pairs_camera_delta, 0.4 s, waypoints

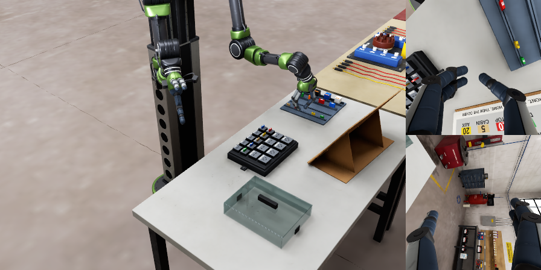R -72 -104 1361, 23 69 -69, 0 -70 -71, 126, tips 0 -75 146, 12 74 147, -12 74 147. L 467 -135 1916, -7 83 56, 97 -7 21, 19, tips 0 19 145, 12 -18 146, -12 -18 147. Base. Camera 1966, -4 -81 -58

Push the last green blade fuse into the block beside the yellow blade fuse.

R: position x=+0 y=+0 z=+0 rotation rx=+0.1 ry=+0.0 rz=+0.1 thumb thumb_x=+0 thumb_y=+0 thumb_z=+0 index index_x=+0 index_y=+0 index_z=+0 middle middle_x=+0 middle_y=+0 middle_z=+0 | L: position x=+98 y=-18 z=+37 rotation rx=-0.9 ry=-22.5 rz=-16.8 grip=+1 thumb thumb_x=+0 thumb_y=+0 thumb_z=+0 index index_x=+0 index_y=+0 index_z=+0 middle middle_x=+0 middle_y=+0 middle_z=+0 | base forward=+0 left=+0 turn_left=+0.0
